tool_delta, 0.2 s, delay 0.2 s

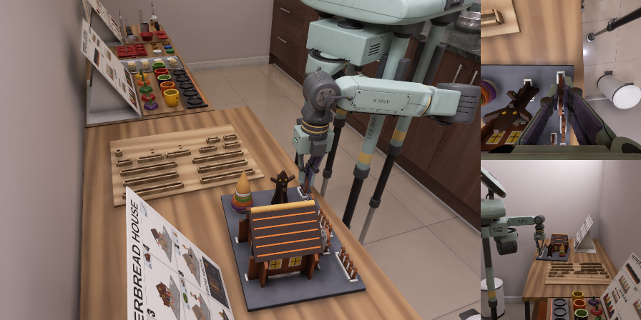R 189 547 684, 0 100 0, 98 -1 21, 7. Base. Camera 618, 2 59 81, 100 -3 0

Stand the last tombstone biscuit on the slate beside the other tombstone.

R500499510500500500501
